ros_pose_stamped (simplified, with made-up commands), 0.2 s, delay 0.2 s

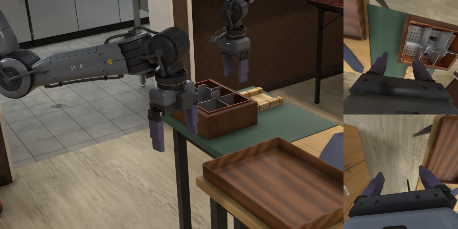R 463 3 261, 0 0 -100, 0 100 0, 94. L 212 519 196, 0 0 -100, -97 25 0, 67. Base. Camera 1261 -749 807, -67 62 -41, 70 71 -6
right_pose: {position: {x: 0.4634, y: 0.0032, z: 0.2607}, orientation: {x: 0.000, y: 1.000, z: 0.000, w: 0.000}}
right_gripper: {position: 0.0940}
left_pose: {position: {x: 0.2117, y: 0.5191, z: 0.1964}, orientation: {x: -0.614, y: 0.789, z: -0.001, w: 0.001}}
left_gripper: {position: 0.0669}
base: {forward: 0.0000, left: 0.0000, turn_left: 0.000}

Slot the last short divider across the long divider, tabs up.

right_pose: {position: {x: 0.4632, y: 0.0032, z: 0.2605}, orientation: {x: 0.000, y: 1.000, z: 0.000, w: 0.000}}
left_pose: {position: {x: 0.2461, y: 0.5164, z: 0.2134}, orientation: {x: -0.614, y: 0.789, z: 0.000, w: 0.001}}
left_gripper: {position: 0.0938}
base: {forward: 0.0000, left: -0.0002, turn_left: 0.000}
